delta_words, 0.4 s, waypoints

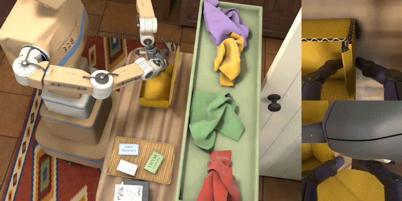R 94 1535 1073, 31 66 69, 10 -74 66, 22, tips 0 -20 146, 0 19 146. L 54 1618 1072, 24 97 -10, 14 6 99, 7, tips 0 11 143, 0 -13 145. Base. Camera 1646, 1 88 48, 100 -1 0

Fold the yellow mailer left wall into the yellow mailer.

R down 23 near 4 tipaway 0t500500500i500500500 L down 1 tipnear 3 tipleft 1 close 7t500479490i500539474 B500500500
